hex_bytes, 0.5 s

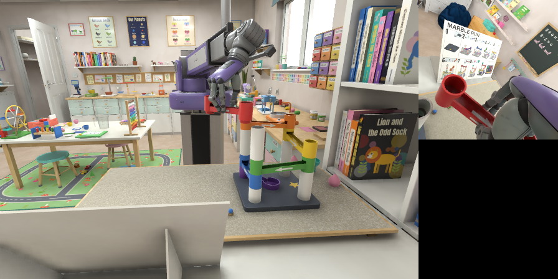R 45 102 617, 0 100 -1, -80 -1 -60, 20, tips 15 28 122, 23 62 123, 6 63 122, -8 28 64, -17 31 56. Base. Camera 415, -1 30 95, 100 2 0

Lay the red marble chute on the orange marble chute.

8EF5DB6A1810810C83F22800800800800800800800800800800800800800800800800800800
